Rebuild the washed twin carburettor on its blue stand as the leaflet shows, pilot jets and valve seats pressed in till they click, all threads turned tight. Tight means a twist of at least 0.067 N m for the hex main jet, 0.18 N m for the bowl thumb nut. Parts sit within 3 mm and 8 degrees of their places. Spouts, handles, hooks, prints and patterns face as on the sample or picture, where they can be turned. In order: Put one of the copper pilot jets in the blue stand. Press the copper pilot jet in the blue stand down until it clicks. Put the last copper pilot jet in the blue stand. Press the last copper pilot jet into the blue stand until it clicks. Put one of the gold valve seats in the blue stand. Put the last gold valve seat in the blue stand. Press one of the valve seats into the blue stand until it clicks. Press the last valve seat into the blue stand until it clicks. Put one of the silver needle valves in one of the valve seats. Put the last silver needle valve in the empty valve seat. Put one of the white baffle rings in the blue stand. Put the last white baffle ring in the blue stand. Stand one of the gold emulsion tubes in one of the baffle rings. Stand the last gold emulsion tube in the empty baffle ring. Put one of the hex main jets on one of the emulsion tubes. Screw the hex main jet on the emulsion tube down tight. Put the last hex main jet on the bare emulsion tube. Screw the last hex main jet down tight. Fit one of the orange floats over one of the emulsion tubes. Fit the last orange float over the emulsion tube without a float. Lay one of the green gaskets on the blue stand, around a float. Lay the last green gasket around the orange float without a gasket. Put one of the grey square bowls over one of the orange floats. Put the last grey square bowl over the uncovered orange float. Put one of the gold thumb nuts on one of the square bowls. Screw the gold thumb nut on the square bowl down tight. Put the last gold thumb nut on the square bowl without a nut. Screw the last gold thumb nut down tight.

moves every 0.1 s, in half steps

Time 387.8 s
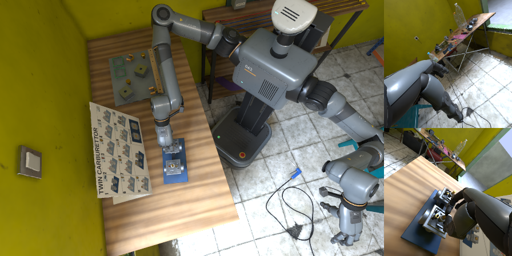C567 R467736328499600501507501400000t517537608i525555610m506545564r486542557e462655436 L614706245499600500483500598096t517513622i529394623m506393625r482393621e673703318

R499502499500538500500
R499502501500538500500
R499502501500538500500
R499502501500536500500
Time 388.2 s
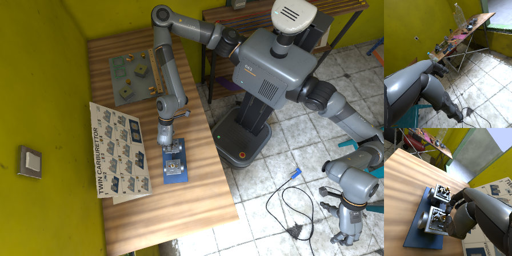C567 R467736328499600501478501402000t516536608i525555610m506545564r486542557e462657437 L614706245499600500483500598096t517513622i529394623m506393625r482393621e673703318

R499502499500524500500
R499502499
hold
hold
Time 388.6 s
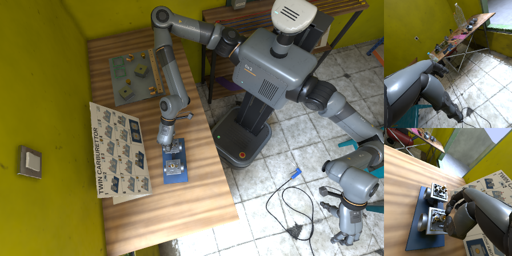C567 R467736328499600501468501405000t516536608i525554610m506545564r486542557e461658437 L614706246499600500483500598096t517513622i529394623m506393625r482393621e673703318

R499502499500516500500
R499502501500532500500
R499502501500538500500
R499502501500540500500
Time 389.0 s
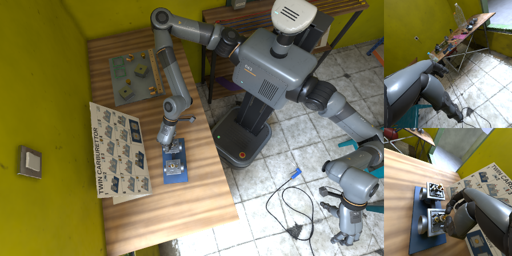C567 R467736328499600501451500413000t516536608i525554610m506545564r486542557e461659435 L614706245499600500483500598096t517513622i529394623m506393625r482393621e674703318

R500502500500538500500
R500502500500536500500
R499502499500522500500
Ri499479482e500494494
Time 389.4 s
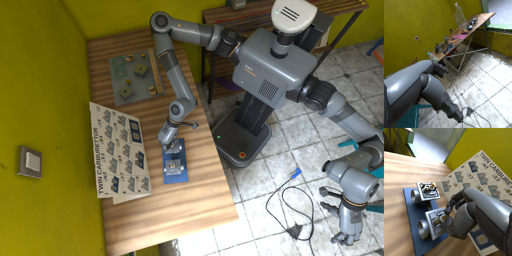C567 R467736328499600500431500427000t514536608i525554610m506545564r486542557e460660431 L614706245499600500483500598096t517513622i529394623m506393625r482393621e674703318

R497502500
hold
hold
R497502500500516500500
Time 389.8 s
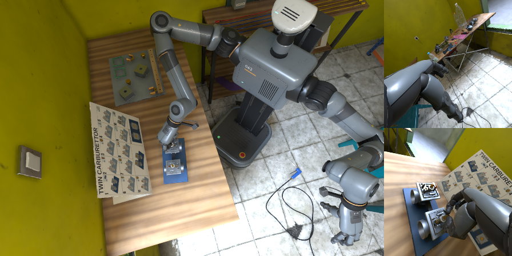C567 R467736328499600501431500427000t514536608i525554610m506545564r486542557e460659431 L615706245499600500483500598096t517513622i529394623m506393625r482393621e674703318

R499504501500532500500
R499504501500538500500t508521487
R497504503500538500500
R497502503500540500500
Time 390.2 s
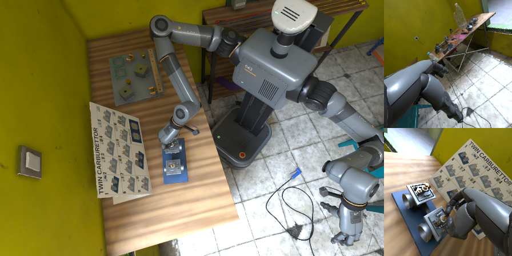C567 R467736328499600500417500444000t513537608i525554610m506545564r486542557e460660425 L615706245499600500483500598096t517513622i529394623m506393625r482393621e674703318

R497502503501536499500e504492466
R497502503501522499500
R497502503501508501500
hold
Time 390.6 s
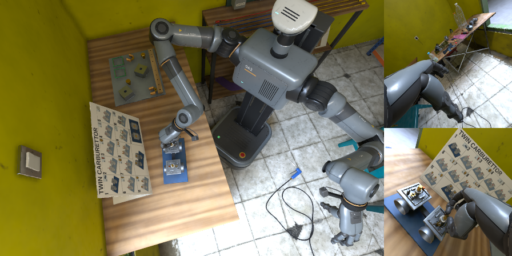C567 R467736329499600501407500463000t512537608i525554610m506545564r486542557e461658421 L615706245499600500483500598096t517513622i529394623m506393625r482393621e674703318

hold
R497502503500514500500
R498502504500526500500
R498502504500532500500t512521488
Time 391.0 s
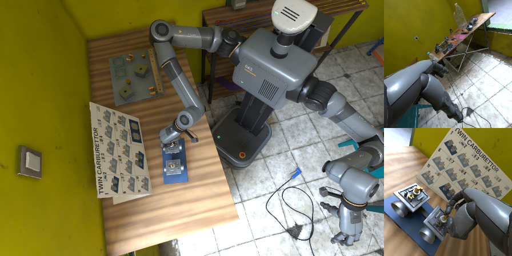C567 R467736329499600501404499472000t512537608i525554610m506545564r486542557e461659418 L615706245499600500483500598096t517513622i529394623m506393625r482393621e674703318

R498502504500530500500
R498502504500518500500
R498502504500508500500
hold
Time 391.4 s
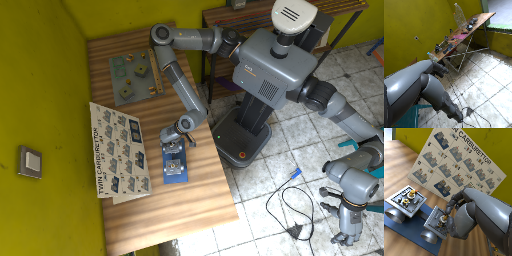C567 R467736329499600501401499486000t511537608i525554610m506545564r486542557e461659414 L615706245499600500483500598096t517513622i529394623m506393625r482393621e674703318

hold
R498502504501510499500
R498502504500520500500t514521487i499479481
R500502506500522500500
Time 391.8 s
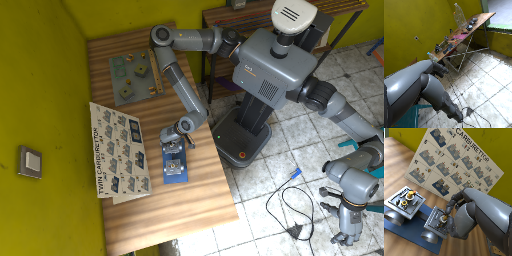C567 R467736329499600501400499493000t511537608i525554610m506545564r486542557e462659413 L614706245499600500483500598096t517513622i529394623m506393625r482393621e674703318

R500502506500522500500
R500502506500514500500
hold
hold
